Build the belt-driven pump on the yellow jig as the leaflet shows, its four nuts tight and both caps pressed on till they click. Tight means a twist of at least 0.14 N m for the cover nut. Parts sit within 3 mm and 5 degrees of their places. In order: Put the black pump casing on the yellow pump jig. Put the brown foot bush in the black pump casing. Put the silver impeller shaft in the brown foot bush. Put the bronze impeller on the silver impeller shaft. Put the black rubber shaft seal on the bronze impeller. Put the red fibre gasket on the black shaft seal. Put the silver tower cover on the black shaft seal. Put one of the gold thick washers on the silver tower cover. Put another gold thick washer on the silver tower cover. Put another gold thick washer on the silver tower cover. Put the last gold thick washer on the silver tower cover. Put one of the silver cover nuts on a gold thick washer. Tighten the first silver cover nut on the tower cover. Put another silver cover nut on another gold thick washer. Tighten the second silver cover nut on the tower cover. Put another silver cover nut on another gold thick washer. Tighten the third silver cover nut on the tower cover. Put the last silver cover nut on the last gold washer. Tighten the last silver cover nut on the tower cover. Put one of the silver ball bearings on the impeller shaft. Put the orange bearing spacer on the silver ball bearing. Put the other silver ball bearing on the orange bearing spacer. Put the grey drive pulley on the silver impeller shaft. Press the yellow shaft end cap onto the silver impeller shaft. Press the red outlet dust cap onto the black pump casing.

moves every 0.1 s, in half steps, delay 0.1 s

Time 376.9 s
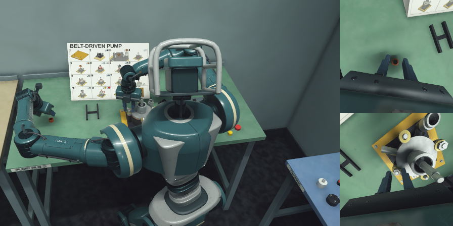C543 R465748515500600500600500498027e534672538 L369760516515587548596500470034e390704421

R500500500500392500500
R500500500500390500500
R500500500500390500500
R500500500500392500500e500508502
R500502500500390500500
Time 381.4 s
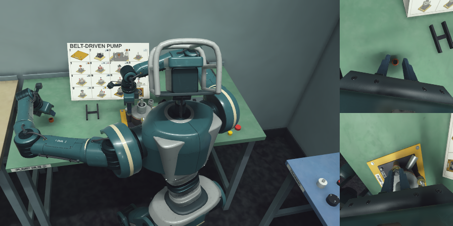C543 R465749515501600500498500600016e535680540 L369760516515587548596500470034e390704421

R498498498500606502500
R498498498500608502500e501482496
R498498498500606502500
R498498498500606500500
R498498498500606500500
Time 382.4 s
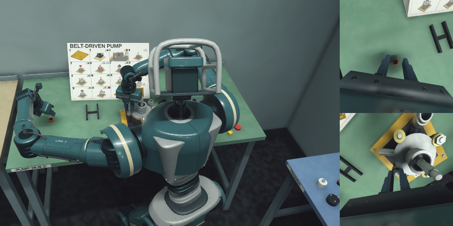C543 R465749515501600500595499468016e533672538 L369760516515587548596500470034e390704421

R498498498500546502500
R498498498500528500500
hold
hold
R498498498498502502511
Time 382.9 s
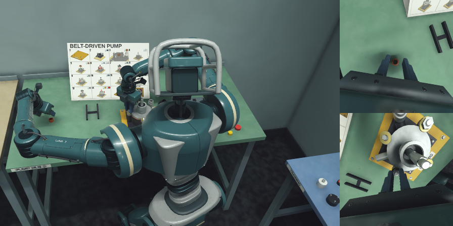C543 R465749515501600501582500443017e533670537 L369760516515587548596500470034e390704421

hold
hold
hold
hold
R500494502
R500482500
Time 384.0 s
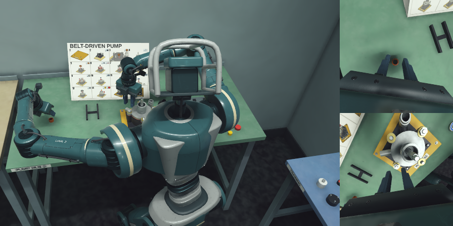C543 R465736516500600501590500456028e537666536 L369760516515587548596500470034e390704421

R559446557500430500500
R573494567500426498500
R577532566500424498500
R577556553500426498500
R581562542502426500500e583542516
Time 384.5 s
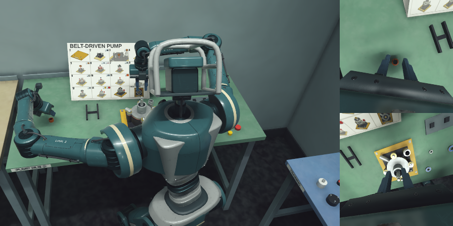C543 R481726530500600500598500520028e555668541 L369760516515587548596500470034e390704421

R587564527502424500500e588538509
R593562511500424500500e589540501
R596564496500426498500e594538493
R597564484500428498500
R590562477500434498500
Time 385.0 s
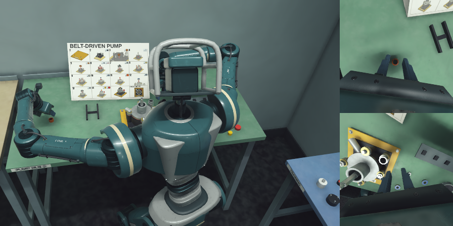C543 R502741536500600500568500573028e579679543 L369760516515587548596500470034e390704421

R580560477500442500500
R561556482500454500500
R542548488500466500500
R525538494500478498500
R510524497500488498500
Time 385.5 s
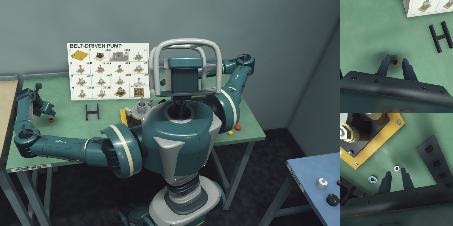C543 R523758530499600500519500598028e597688538 L369760516515587548596500470034e390704421

R502512500
hold
R500502500
hold
hold
hold
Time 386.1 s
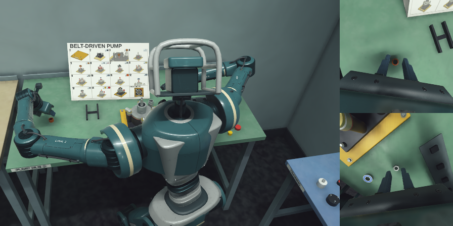C543 R524762530500600500514500599028e597689538 L369760516515587548596500470034e390704421

R500506500
R500514500
R500522500
R500526500
R500526498
R500522498
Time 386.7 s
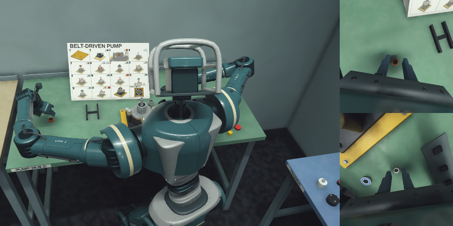C543 R524766530500600500514500599028e597691538 L369760516515587548596500470034e390704421

R500516500
R500508502
hold
R500500500
R500500500500500500481
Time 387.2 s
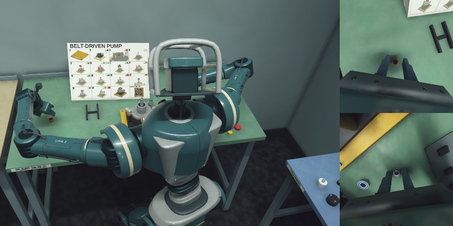C543 R524770530500600500514500599028e596692539 L369760516515587548596500470034e390704421

hold
hold
hold
hold
hold
R500490500e498490500
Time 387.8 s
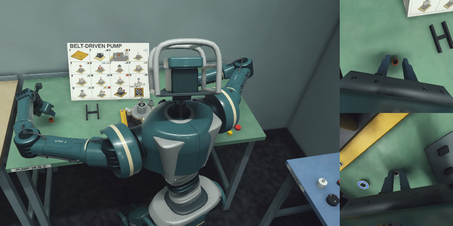C543 R524770530500600500514500599016e596692539 L369760516515587548596500470034e390704421

R500476500500498500500
R498458500500484500500
R498446500500466500500
R492432501500448500500
R484426500500432500500
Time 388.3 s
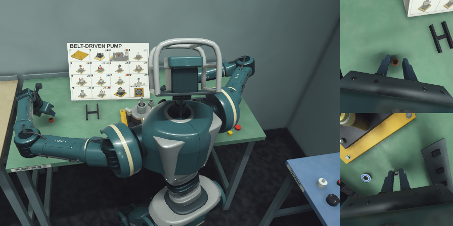C543 R524763530500600500506500600016e597689538 L369760516515587548596500470034e390704421

R473430502498426500500
R465440503498426498500e466468511
R453456505500424500500e451472515
R443470506500424500500e445478518
R438482507500424500500e437488519
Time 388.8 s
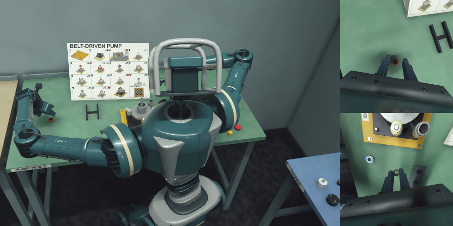C543 R516745531500600500440500580016e591681540 L369760516515587548596500470034e390704421

R436488507500424500500e437490517
R436492507500424500500e437496515
R436492507500426500500e438494511
R436492507500426502500
R434492507500424502500
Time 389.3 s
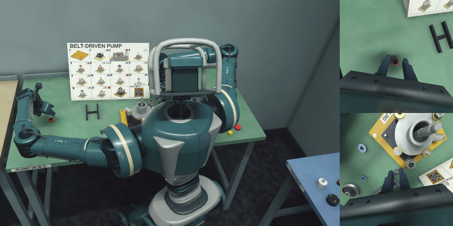C543 R499741533501600500403501522016e573679544 L369760516515587548596500470034e390704421

R432492508500424500500
R430494508502426500500
R432500506502432500500
R441506506500442500500
R457516506500452500500
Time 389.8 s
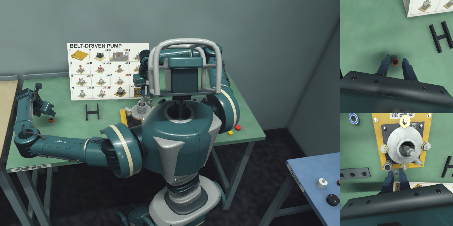C543 R481740534500600500410500456016e556680545 L369760516515587548596500470034e390704421

R471524504502464502500
R486522502502478502500
R494514501500490500500
R498504502500496500500
hold
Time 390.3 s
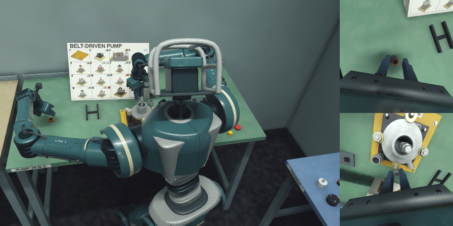C543 R474744535500600500426500432016e549683545 L369760516515587548596500470034e390704421

hold
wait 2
R502500498
R505502495e504490499
R507502493e506490499
R507502493e506498501
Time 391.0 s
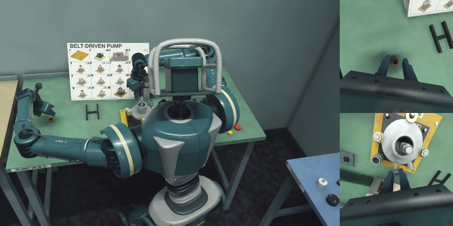C543 R475745535500600500427500432016e549683545 L369760516515587548596500470034e390704421

R505502493
R505502495
R503502496
R502506498
R500508500
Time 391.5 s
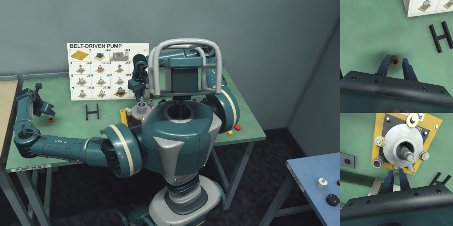C543 R476745533500600500427500432016e550683545 L369760516515587548596500470034e390704421

R500510500
R500508500
R500508500
R500506500
hold
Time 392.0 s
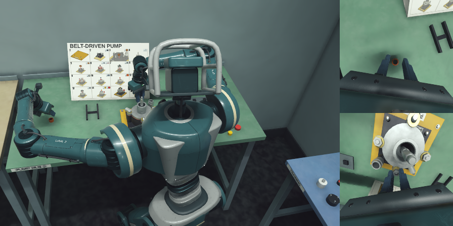C543 R476747533500600500427500432016e550684545 L369760516515587548596500470034e390704421

hold
R500504500500544500500
R500504500500590502500
R498504500500608502500
R498504500500610500500e498488498
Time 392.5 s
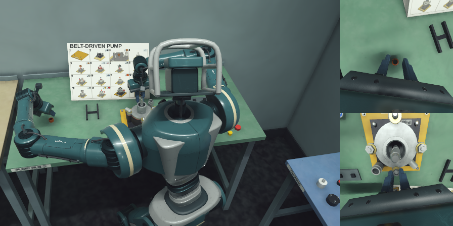C543 R476747533500600500406500467016e550683545 L369760516515587548596500470034e390704421

R500504500500610500500
R500504500500610502500
R500504500500612502500
R500502500500612500500
R500502500500610500500e496488497
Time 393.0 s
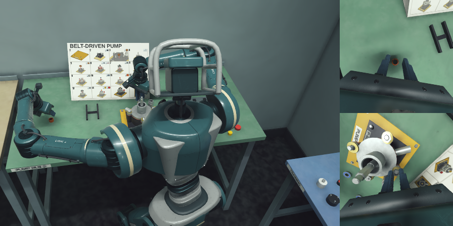C543 R476747533500600501422499562016e550681545 L369760516515587548596500470034e390704421

R500502500500610502500
R500502500500610502500
R500502500500610500500
R500502500500610500500e495484495
R500502500500610500500
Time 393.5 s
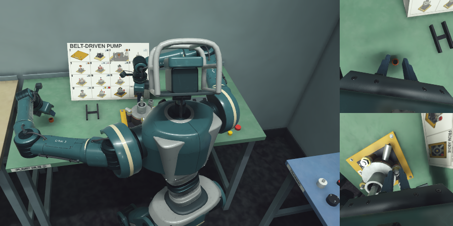C543 R476747533500600501501499600016e549679544 L369760516515587548596500470034e390704421

R500502500500608500500
R500502498500608502500
R500502498500610502500
R498502498498610500500e495484495
R498502498498610500500
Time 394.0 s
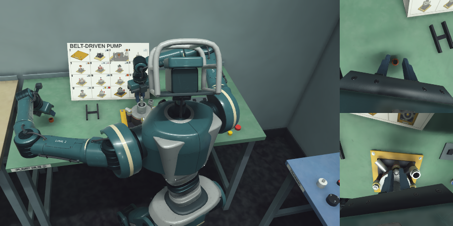C543 R476748533500600501590500543016e549676543 L369760516515587548596500470034e390704421

R498502498500610500500
R498502498500608500500
R498502498500608502500
R498502498500608502500
R498502498500602502500e495482493
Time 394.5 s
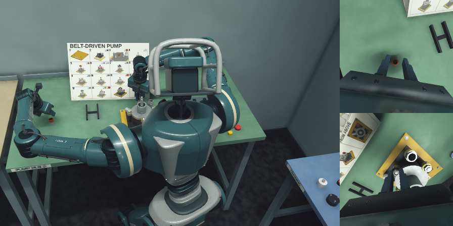C543 R476748533500600500585500447016e548672542 L369760516515587548596500470034e390704421

R498502498498566502500
hold
R498502498500504500500
hold
hold
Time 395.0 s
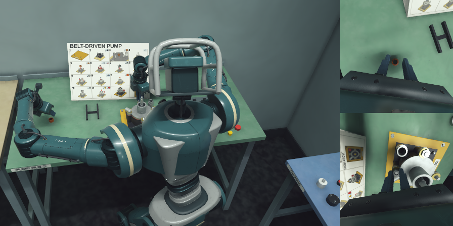C543 R476748533500600500558500418016e547669541 L369760516515587548596500470034e390704421

R500500500500500500500
hold
hold
hold
R500500500500500500511
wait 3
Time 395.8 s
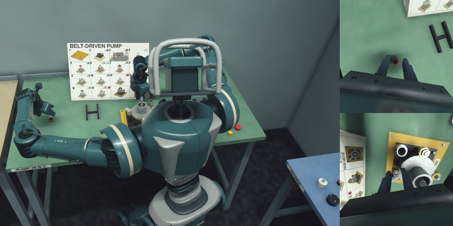C543 R476748533500600500557500418027e547669541 L369760516515587548596500470034e390704421

R500500500500496500500
R498500500500462500500
R498502500500420500500
R498502500500396500500
R500500500500392500500
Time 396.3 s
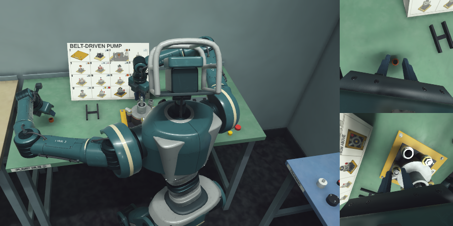C543 R476748533500600500578500438027e548671541 L369760516515587548596500470034e390704421

R500500500500392500500
R502500500500390500500
R500500500500390500500e504508503
R500500500500390500500
R500500500500392500500
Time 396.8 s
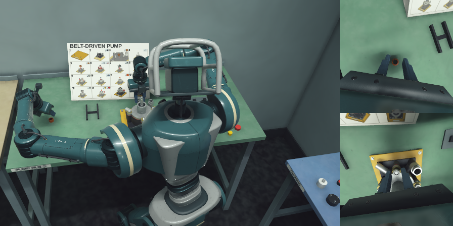C543 R476748533500600500591500542027e549675543 L369760516515587548596500470034e390704421

R500500500500392500500
R500500500500392500500
R500500500502390500500
R500500500500390500500
R500500500500392500500e500508502
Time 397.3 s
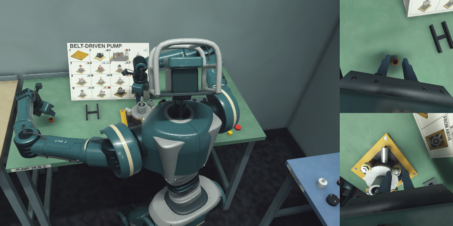C543 R476748533500600500513500599027e550679544 L369760516515587548596500470034e390704421

R500500500500392500500
R500500500500390500500
R502502500500390500500
R500500500500392500500e500502500
R500500500500390500500
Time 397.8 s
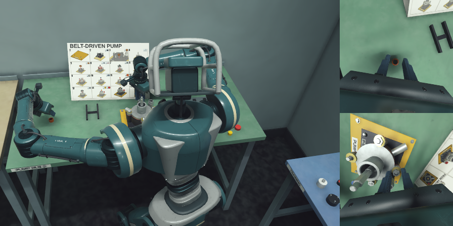C543 R476748533500600500430500572027e550682545 L369760516515587548596500470034e390704421

R500498500500392500500
R500500500500392500500
R500500500500390500500
R500500500502390500500
R500500500502392498500
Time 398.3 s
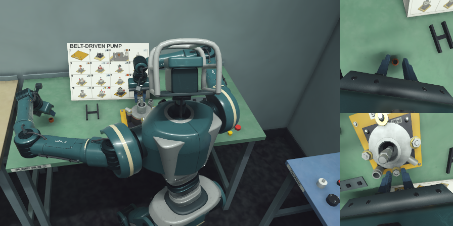C543 R476748533500600500405500469027e550684545 L369760516515587548596500470034e390704421

R500500500500392498500e498500500
R500500500500394500500
R500500500500426500500
hold
R500500500500494500500
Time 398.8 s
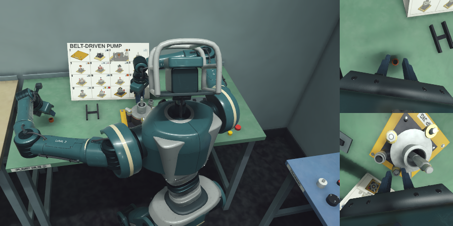C543 R476748533500600500458500409027e550685545 L369760516515587548596500470034e390704421

R500500500500500500481
hold
hold
hold
R500500500500502500500
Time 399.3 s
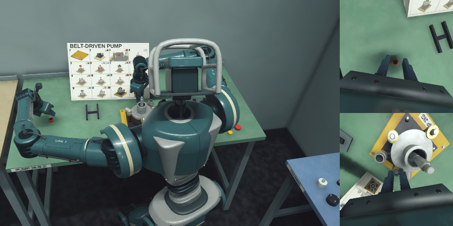C543 R476748533500600500459500409016e550685545 L369760516515587548596500470034e390704421

R500500500500536500500
R500500500500580500500
R500500500500604500500
R500500500500608500500e498486498
R500500500500608500500
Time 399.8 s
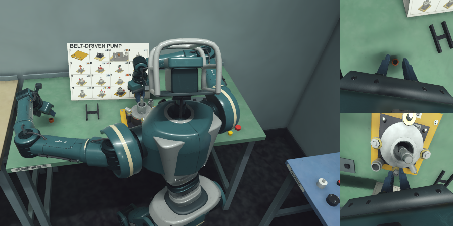C543 R476748533500600500415500447016e550685545 L369760516515587548596500470034e390704421

R500500500500608500500
R500500500500610500500
R500500500500610500500
R500500500500610500500
R500500500500608500500e500486498
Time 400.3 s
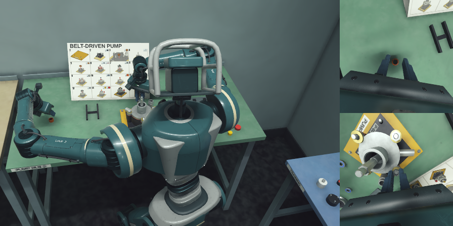C543 R476748533500600500410500543016e550682545 L369760516515587548596500470034e390704421

R500500500500608500500
R500500500500610500500
R500500500500610500500
R500500500502610500500
R500500500502610500500e499482496
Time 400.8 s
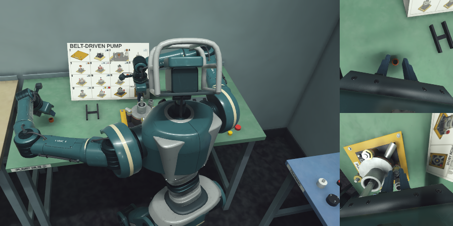C543 R476748533500600500478500598016e550680544 L369760516515587548596500470034e390704421

R500500500500608500500
R500500500500610500500
R500500500500608500500
R500500498500608500500
R500500498500610500500
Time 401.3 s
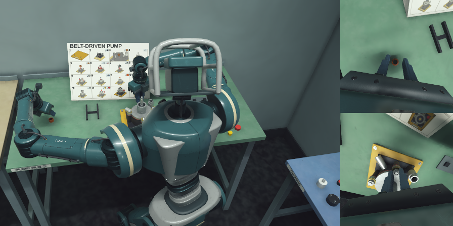C543 R476748533500600500577500564016e549677543 L369760516515587548596500470034e390704421

R500500498500610500500e497484495
R498500498500608500500
R498500498500610500500
R498500498500610502500e495480493
R498500498500610502500
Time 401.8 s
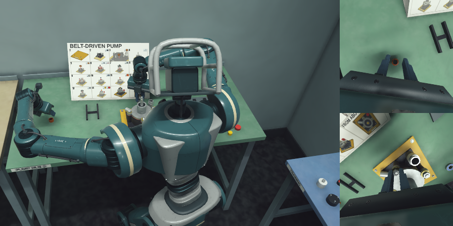C543 R476748533500600500595500468016e548673542 L369760516515587548596500470034e390704421

R498500498500606500500
R498500498500572500500
R498500498500530500500
hold
hold
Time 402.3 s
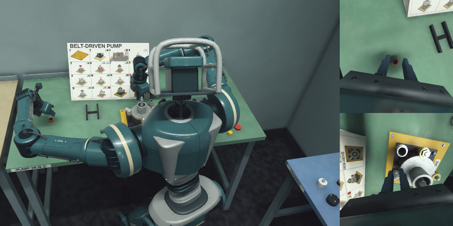C543 R476748533501600500558500418016e547670541 L369760516515587548596500470034e390704421

R498500498500498502511
hold
hold
hold
R500500502500498500500
R500500502500464500500
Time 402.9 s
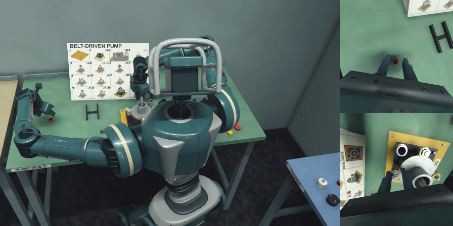C543 R476748533500600500558500419027e548670541 L369760516515587548596500470034e390704421

R500500500500420498500
R500500500500398498500
R500500500500392500500
R500500500500390500500
R502500500500390500500
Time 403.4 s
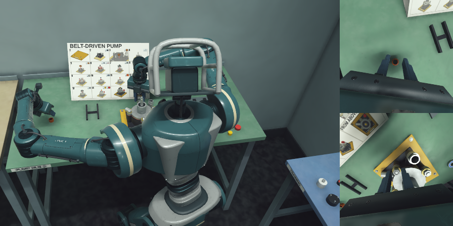C543 R476748533500600500598500483027e548673542 L369760516515587548596500470034e390704421

R500500500500392500500e504508503
R500500500500390500500
R500500500500390500500
R500500502500392500500
R500500500500392500500
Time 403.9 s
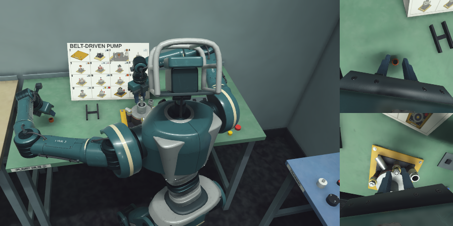C543 R476748533500600500567500574027e549677543 L369760516515587548596500470034e390704421

R500500500500392500500
R500500500500390500500e502508502
R502500500500390500500
R500500500500390500500
R500502500500392500500
